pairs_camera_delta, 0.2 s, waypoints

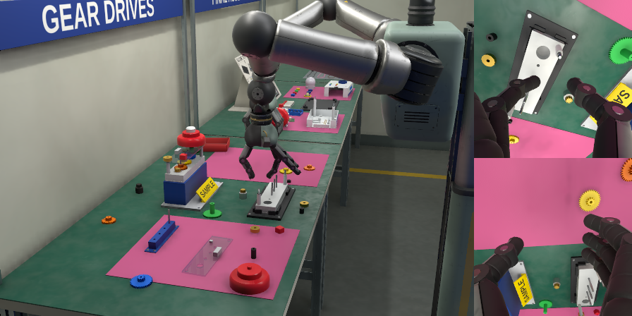R 88 -82 1832, 1 95 32, 96 8 -26, 71, tips 0 -46 145, 23 44 147, 0 44 147, -23 44 147. L 68 42 1533, 1 95 32, -100 3 -5, 32, tips 0 26 145, 23 -101 131, 0 -23 147, -23 -102 129. Base. Camera 642, -1 -95 -32

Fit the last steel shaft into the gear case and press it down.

R: position x=+0 y=+0 z=+0 rotation rx=+0.0 ry=+0.0 rz=+0.0 grip=+1 thumb thumb_x=+0 thumb_y=+0 thumb_z=+0 index index_x=+0 index_y=+0 index_z=+0 middle middle_x=+0 middle_y=+0 middle_z=+0 ring ring_x=+0 ring_y=+0 ring_z=+0 | L: position x=-45 y=+12 z=-20 rotation rx=+0.0 ry=-0.1 rz=+0.1 grip=-19 thumb thumb_x=+0 thumb_y=-11 thumb_z=-3 index index_x=+0 index_y=-1 index_z=-1 middle middle_x=+0 middle_y=+15 middle_z=-5 ring ring_x=+0 ring_y=+2 ring_z=+2 | base forward=+0 left=+0 turn_left=+0.0
